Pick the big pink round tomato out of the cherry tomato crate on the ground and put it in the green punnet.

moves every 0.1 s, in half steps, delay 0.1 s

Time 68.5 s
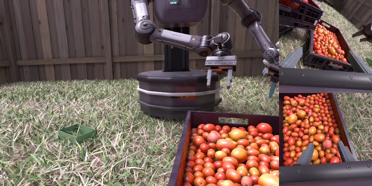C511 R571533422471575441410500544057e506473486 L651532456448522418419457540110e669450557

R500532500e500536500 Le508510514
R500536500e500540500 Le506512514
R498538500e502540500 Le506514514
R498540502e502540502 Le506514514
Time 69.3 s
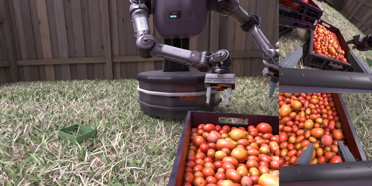C511 R571551422471575441410500544057e506491486 L651532456448522418419457540110e671456564

R500538500e502540500 Le472550536
R500534500e500540498 Le472550532
R500530502e498538498 Le478546526
R500528500e500534498 Le482540520
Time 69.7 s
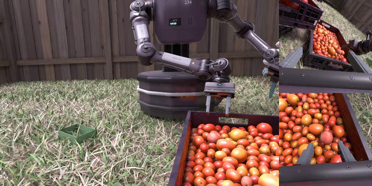C511 R571559422471576441410500544057e506500486 L651532456448522418419457540110e665466571

R500524500e502526500 Le486532514
R500520500e502520500 Le488526508
R500516500e500516500 L500500500e492522506
R498512500e500512500 Le496516504
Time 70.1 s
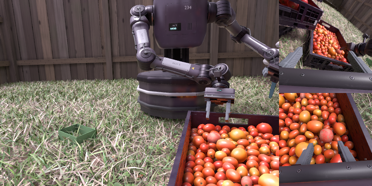C511 R571564422471575441410500544057e506505486 L651532456448522418419457540110e662472574

Re502508500
hold
R500500502
hold
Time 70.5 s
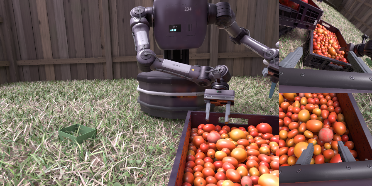C511 R571564422471576441410500544057e506506486 L651532456448521418419457540110e662473575

hold
hold
R494510490
R488522478
R484534468
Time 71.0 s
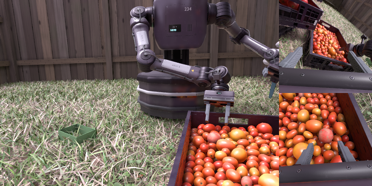C511 R569567420471576441410500544057e506506487 L651532456448521418419457540110e662473574

R482540462
R484538468
R486530474
R490522482498500498500
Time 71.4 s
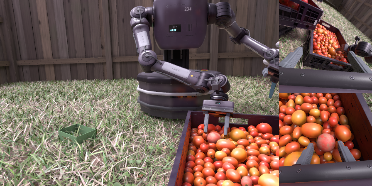C511 R565576412471575441410500544057e509507488 L651532456448521418419457540110e662473574

R494516488
R494514490500500500500
R494512490
R496506494
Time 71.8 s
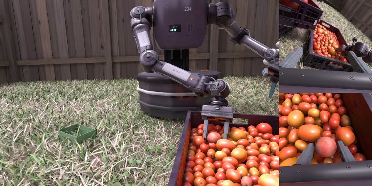C511 R565579410471575441410500544057e511507489 L651532456448521418419457540110e662473574

hold
hold
R498500500500500500497
hold
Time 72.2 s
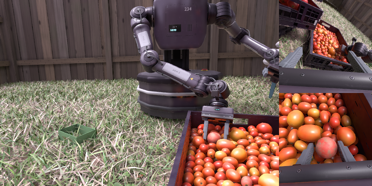C511 R565579410471575441410500544057e511507489 L651532456448521418419457540110e662473574

hold
R498500498500500500496
hold
R500498500498500498497
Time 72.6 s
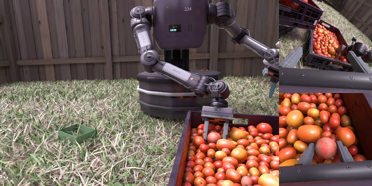C511 R564579409471575441410500544050e511507489 L651532456448521418419457540110e662473574

hold
R500498500500500500497
hold
hold
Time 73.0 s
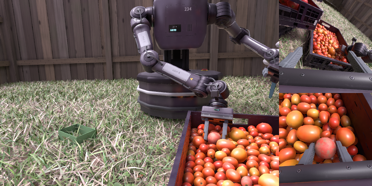C511 R564579409471575441410500544049e511507489 L651532456448521418419457540110e662473574

R502496500
R500484500
R498466500
R494444502
R488424502
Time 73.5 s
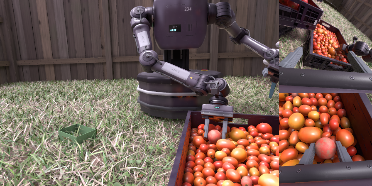C511 R564574409471575441410500544048e507506487 L651532456448521418419457540110e662473574

R478410504
R462406508498502500500
R438418514
R418440518498504502500
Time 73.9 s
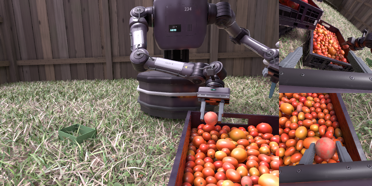C511 R555553412471575440411501545048e492504483 L651532456448521418419457540110e662473574

R402464522498506502500
R396484524498504502500
R394496524498504502500
R394502524498506502500
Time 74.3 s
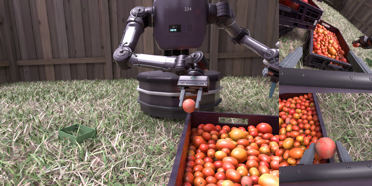C511 R536548416469574440412500547048e471501488 L651532456448521418419457540110e662473574

R392504524498506502500
R392502524496504502500
R394500524496504502500e430476548
R394500524498506502500
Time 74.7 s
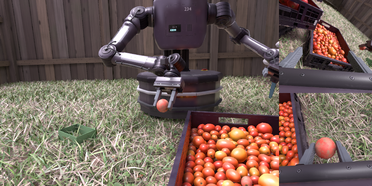C511 R512549421466572440413501550048e453496498 L651532456448521418419457540110e662473574

R394502526498506502500
R394502524496506502500
R394502524496504502500
R394502524498504502500
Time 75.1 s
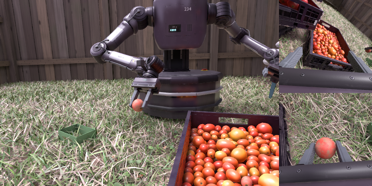C511 R489549426462570440416501554048e441493517 L651532456448521418419457540110e662473574

R394502524498506504500
R394502524
R392502524496504502500e484476588
R392506526496506502500e486468572
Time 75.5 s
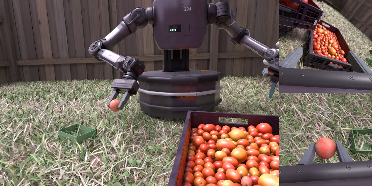C511 R465550432459569440417500556048e437488537 L651532456448521418419457540110e662473574

R394514524
R396524524498504502500
R400536524498504502500
R406542522498504502500
